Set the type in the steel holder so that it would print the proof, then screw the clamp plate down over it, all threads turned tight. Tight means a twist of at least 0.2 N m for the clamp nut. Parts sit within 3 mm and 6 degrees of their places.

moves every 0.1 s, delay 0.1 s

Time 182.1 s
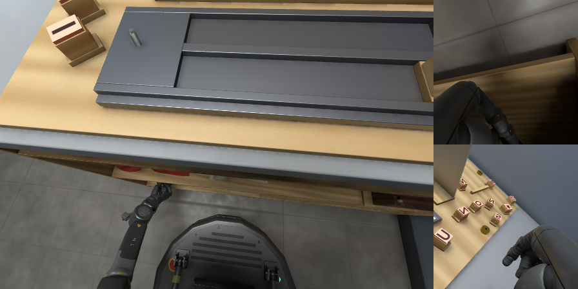C571 R600507265496598520488480597025t515519625i515574625m506543574r490540566l478539560e635534217 L420708277485529595461410521000t497444616i519465619m509444627r490457556l478458551e430615185 E507542

L505499499499497493500e493498500
L505499499499497493500e493499500
L504499499499497494500e493499500
L503499499499498495500e493499501
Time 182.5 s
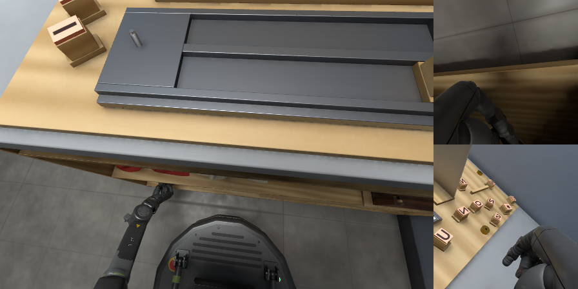C571 R600507265496598520488480597025t515519625i515574625m506543574r490540566l478539560e635534217 L422708277483531593452415520000t497444616i519465619m509444627r490457556l478458551e428614185 E507542

L502499500500498496500e492498501
L502499500500499497500
L501499500e494499501
Le496499501
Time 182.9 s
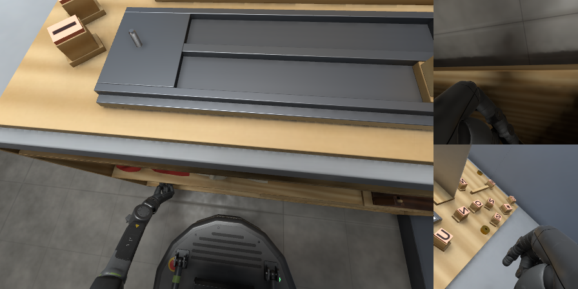C571 R600507265496598520488480597025t515519625i515574625m506543574r490540566l478539560e635534217 L423708276482533593446418519000t497444616i519465619m509444627r490457556l478458551e424614185 E507542

hold
L500499500500500500500
hold
L500499500
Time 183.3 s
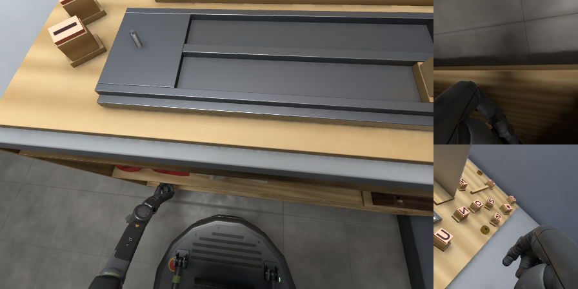C571 R600507265496598520488480597025t515519625i515574625m506543574r490540566l478539560e635534217 L423708276482533593446418519000t497444616i519465619m509444627r490457556l478458551e424614185 E507542

hold
L500500501
L500500503
L501501505501501501500
L502501506501502502500
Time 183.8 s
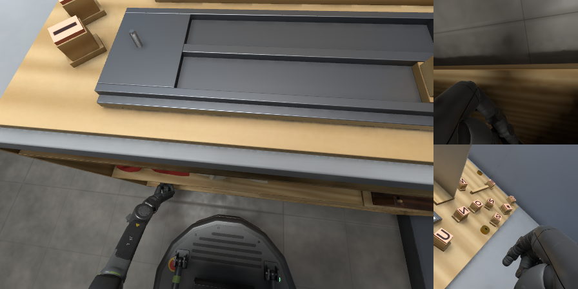C571 R600507265496598520488480597025t515519625i515574625m506543574r490540566l478539560e635534217 L423708277482533593446418519000t497444616i519465619m509444627r490457556l478458551e424614186 E507542

L504502508501502502500
L505503511501501502500
L505504513502501502500
L505504514502501502500
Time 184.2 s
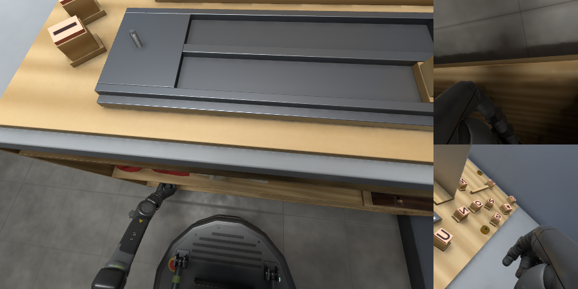C571 R600507265496598520488480597025t515519625i515574625m506543574r490540566l478539560e635534217 L425710281483531593449416519000t497444616i519465619m509444627r490457556l478458551e425615189 E507542

L504504515502501501500
L505505516502500500500
L504505516502500499500
L505505515502499498500
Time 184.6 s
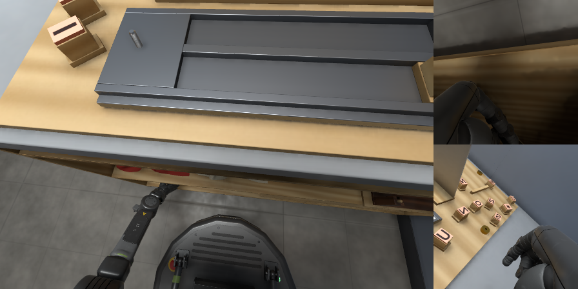C571 R600507265496598520488480597025t515519625i515574625m506543574r490540566l478539560e635534217 L427712288483528595450415516000t497444616i519465619m509444627r490457556l478458551e425617195 E507542

L505506514501498497500
L506506513501498496500
L505504513502498496500
L506504513502498496500
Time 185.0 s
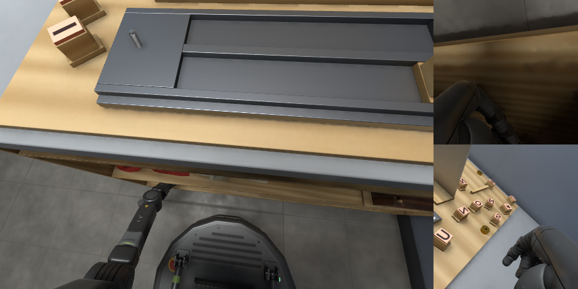C571 R600507265496598520488480597025t515519625i515574625m506543574r490540566l478539560e635534217 L429714293482527595446417513000t497444616i519465619m509444627r490457556l478458551e430619202 E507542

L505504514501498496500
L504504514501498496500
L504504513501498495500
L505504513501498495500
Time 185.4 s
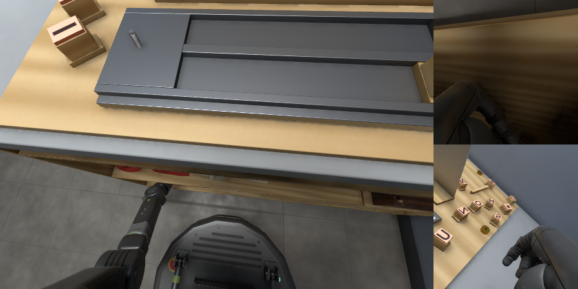C571 R600507265496598520488480597025t515519625i515574625m506543574r490540566l478539560e635534217 L431716299481526595441420510000t497444616i519465619m509444627r490457556l478458551e435621209 E507542

L504504513501498495500
L504503513501498495500
L503503511501498495500
L503502510501498496500
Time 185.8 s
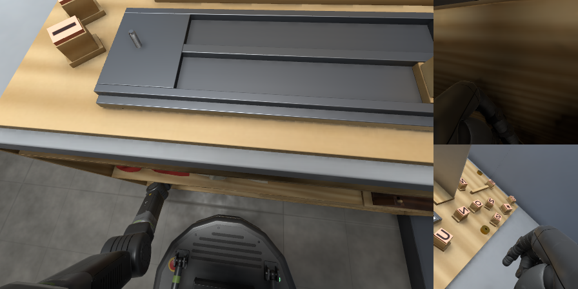C571 R600507265496598520488480597025t515519625i515574625m506543574r490540566l478539560e635534217 L432718304480526595435424507000t497444616i519465619m509444627r490457556l478458551e438621218 E507542

L503502508500499496500
L502501507500499497500
L500500506500499498500
L501500504500499498500
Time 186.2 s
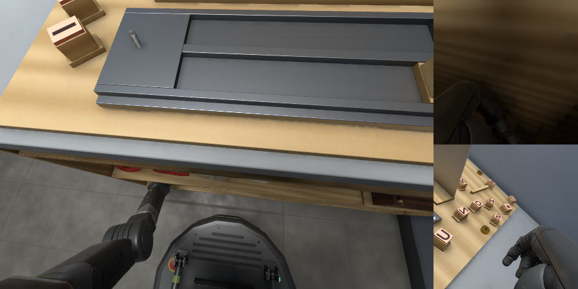C571 R600507265496598520488480597025t515519625i515574625m506543574r490540566l478539560e635534217 L433719308480526594431427505000t497444616i519465619m509444627r490457556l478458551e438620226 E507542

hold
hold
hold
L500498500500500499500
L499498500500500498500
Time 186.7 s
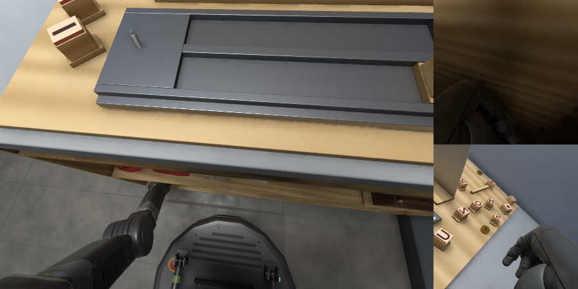C571 R600507265496598520488480597025t515519625i515574625m506543574r490540566l478539560e635534217 L434719308479527594430429505000t497444616i519465619m509444627r490457556l478458551e438620228 E507542

L499498501499499497500
L500497501499499496500
L500496502499499495500
L499496502498499494500
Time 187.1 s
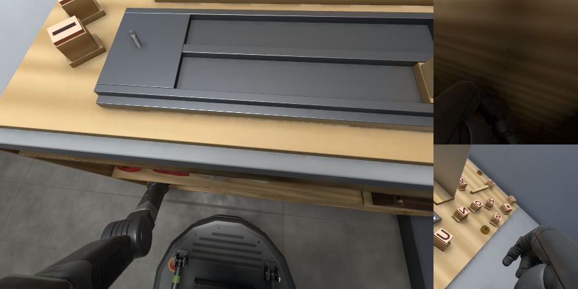C571 R600507265496598520488480597025t515519625i515574625m506543574r490540566l478539560e635534217 L433719309480529594427432505000t497444616i519465619m509444627r490457556l478458551e437620227 E507542

L499495502498498492500
L498495502498498492500
L499496502498498491500
L499496501498498491500
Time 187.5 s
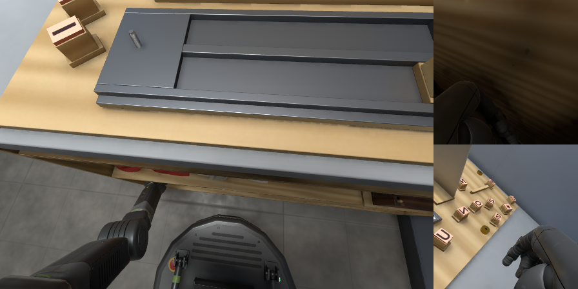C571 R600507265496598520488480597025t515519625i515574625m506543574r490540566l478539560e635534217 L433718310480533592421439505000t497444616i519465619m509444627r490457556l478458551e435620227 E507542

L499496501499498491500
L499495501499499492500
L500495501499499491500
L500496501499498491500
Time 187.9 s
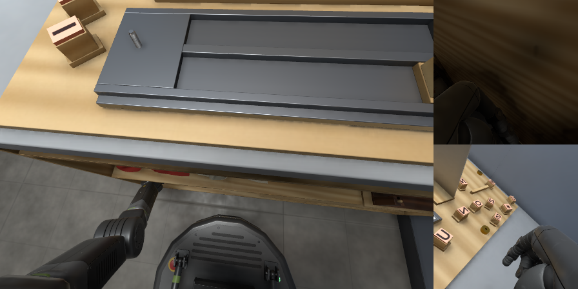C571 R600507265496598520488480597025t515519625i515574625m506543574r490540566l478539560e635534217 L433716310483537591413451504000t497444616i519465619m509444627r490457556l478458551e432619228 E507542

L499496501499498492500
L499496501499498492500
L500497500499499493500
L500498500499499494500
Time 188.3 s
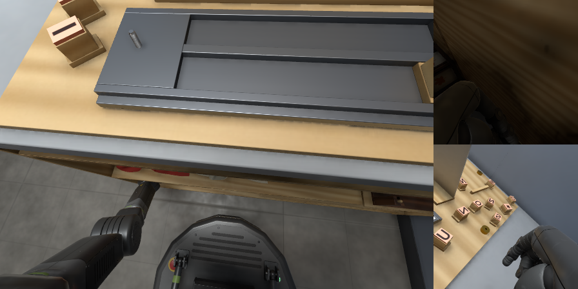C571 R600507265496598520488480597025t515519625i515574625m506543574r490540566l478539560e635534217 L433715311485540590407462502000t497444616i519465619m509445627r490457556l478458551e430618231 E507542

L500498500499499496500
L500498500499499497500
L500498498
L499499497
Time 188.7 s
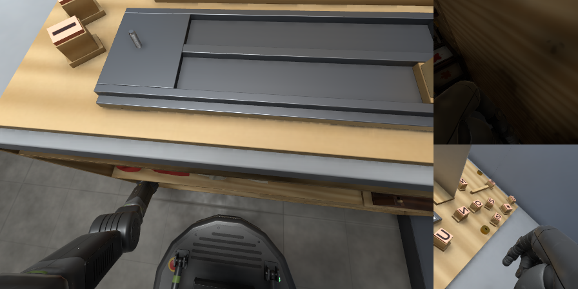C571 R600507265496598520488480597025t515519625i515574625m506543574r490540566l478539560e635534217 L433715311486542590406467501000t497444616i519465619m509445627r490457556l478458551e430618231 E507542

L499499495
L500498494
L499497492
L499497492499500499500
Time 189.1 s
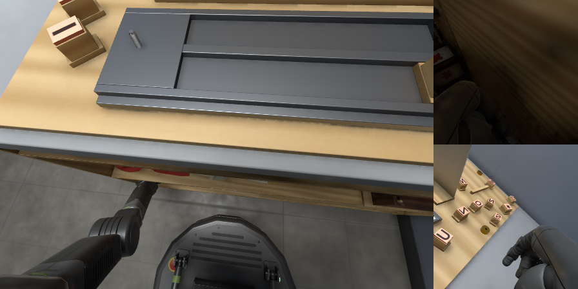C571 R600507265496598520488480597025t515519625i515574625m506543574r490540566l478539560e635534217 L433715309486542590406467501000t497444616i519465619m509445627r490457556l478458551e430619228 E507542

L498497490
L499496490
L499496489499500500500
L499496490
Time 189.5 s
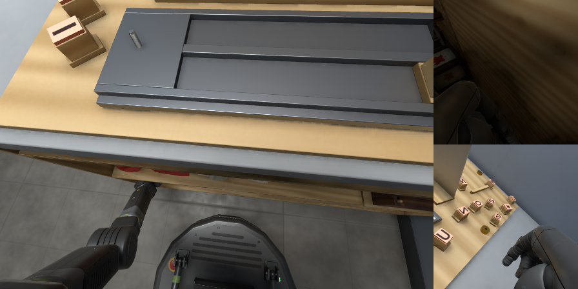C571 R600507265496598520488480597025t515519625i515574625m506543574r490540566l478539560e635534217 L432714305487543589405467501000t497444616i519465619m509445627r490457556l478458551e429619222 E507542

L498496489499500499500
L498496490499500499500
L498496490498500500500
L499495490
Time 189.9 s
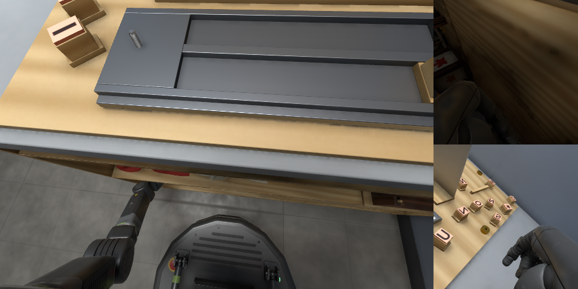C571 R600507265496598520488480597025t515519625i515574625m506543574r490540566l478539560e635534217 L432713301487544589405468502000t497444616i519465619m509445627r490457556l478458551e427620214 E507542

L499495489499500499500
L498495489499500499500
L498495490498500499500
L499495491
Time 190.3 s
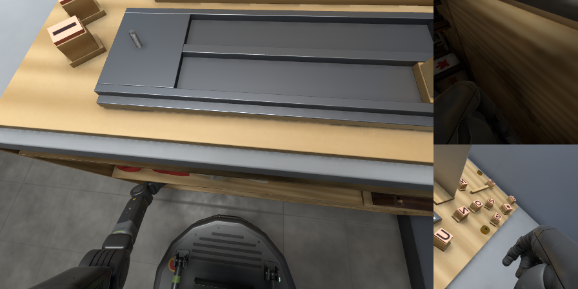C571 R600507265496598520488480597025t515519625i515574625m506543574r490540566l478539560e635534217 L431711297487546588405468503000t497444616i519465619m509445627r490457556l478458551e426619209 E507542

L499495490498500500500e498499487
L498494490
L498494490498500499500
L498494491
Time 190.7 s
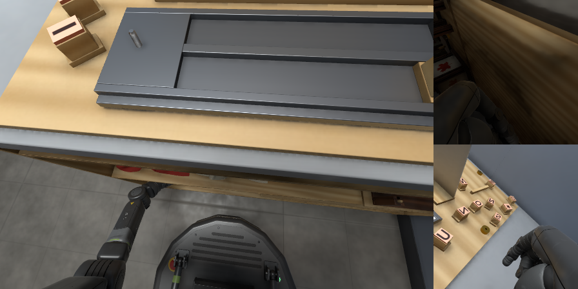C571 R600507265496598520488480597025t515519625i515574625m506543574r490540566l478539560e635534217 L431709292487548587405468504000t497444616i519465619m509445627r490457556l478458551e424618202 E507542

L499494492499500499500
L499494492498500500500
L498495493
L499496494
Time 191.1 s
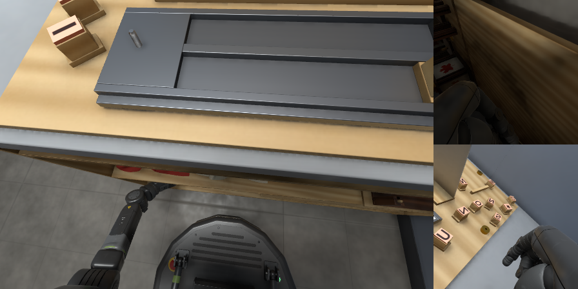C571 R600507265496598520488480597025t515519625i515574625m506543574r490540566l478539560e635534217 L431707289487550586405469504000t497444616i519465619m509445627r490457556l478458551e422617199 E507542

L499497496499500499500
L499497497
hold
hold
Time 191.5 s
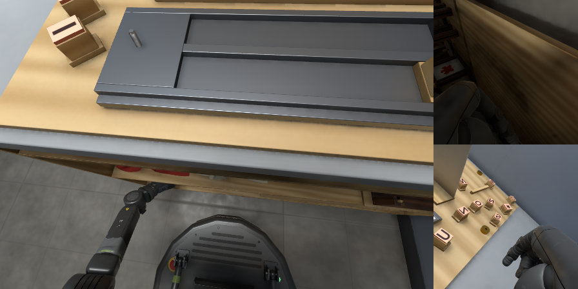C571 R600507265496598520488480597025t515519625i515574625m506543574r490540566l478539560e635534217 L430706288488551585405469505000t497444616i519465619m509445627r490457556l478458551e420616197 E507542

hold
L499499498
L498499496
L497498494500501499500
L497498493
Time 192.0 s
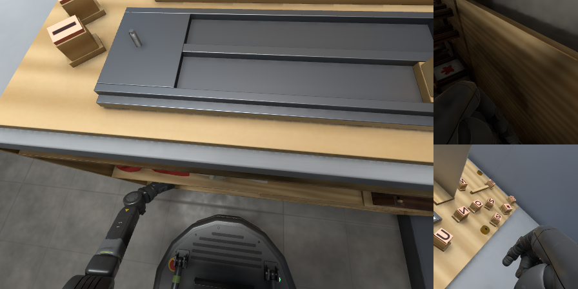C571 R600507265496598520488480597025t515519625i515574625m506543574r490540566l478539560e635534217 L430706287488551585405469505000t497444616i519465619m509445627r490457556l478458551e420616196 E507542

L496498491499501499500
L495498489499501499500
L493498487499501498500
L493498485499501498500
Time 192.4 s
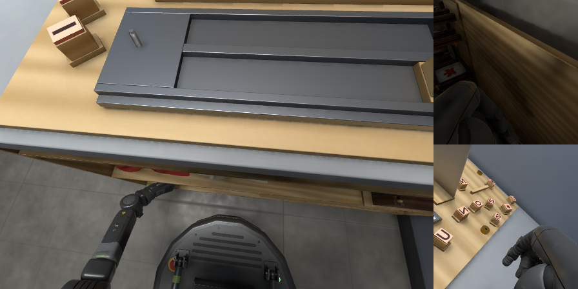C571 R600507265496598520488480597025t515519625i515574625m506543574r490540566l478539560e635534217 L428706283490552585405470507000t497444616i519465619m509445627r490457556l478458551e418615194 E507542

L493497485499501498500
L493498485499502499500
L492498486499502499500
L492498486499502499500
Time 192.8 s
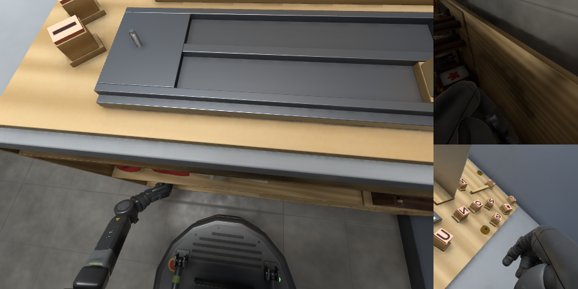C571 R600507265496598520488480597025t515519625i515574625m506543574r490540566l478539560e635534217 L426705277493554584404472509000t497444616i519465619m509445627r490457556l478458551e416613190 E507542

L492499485
L493499485500502500500
L493499485500502500500
L492499486500502499500
